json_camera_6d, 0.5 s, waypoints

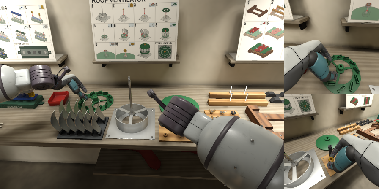R 96 104 727, -33 49 81, 75 -38 54, 5, tips 21 41 153, 24 77 154, 9 54 84. L -301 -6 962, 53 61 59, 28 53 -80, 29, tips 21 -24 153, 22 -92 155, 8 -54 93. Base. Camera 574, -3 -84 -55
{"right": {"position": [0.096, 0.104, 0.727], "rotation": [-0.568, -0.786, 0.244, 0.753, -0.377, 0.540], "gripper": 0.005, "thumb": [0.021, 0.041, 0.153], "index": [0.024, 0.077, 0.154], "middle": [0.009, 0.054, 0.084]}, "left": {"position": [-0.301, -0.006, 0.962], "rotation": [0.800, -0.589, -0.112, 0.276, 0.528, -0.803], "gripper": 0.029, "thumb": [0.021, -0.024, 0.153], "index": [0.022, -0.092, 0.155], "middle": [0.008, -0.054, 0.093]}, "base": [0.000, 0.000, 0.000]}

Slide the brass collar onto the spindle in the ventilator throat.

{"right": {"position": [0.073, -0.006, 0.666], "rotation": [-0.570, -0.784, 0.245, 0.752, -0.377, 0.542], "gripper": 0.000, "thumb": [0.022, 0.049, 0.150], "index": [0.024, 0.069, 0.152], "middle": [0.009, 0.055, 0.079]}, "left": {"position": [-0.301, -0.005, 0.962], "rotation": [0.800, -0.589, -0.112, 0.276, 0.528, -0.803], "gripper": 0.029, "thumb": [0.021, -0.024, 0.153], "index": [0.022, -0.092, 0.155], "middle": [0.008, -0.054, 0.093]}, "base": [0.000, 0.000, 0.000]}
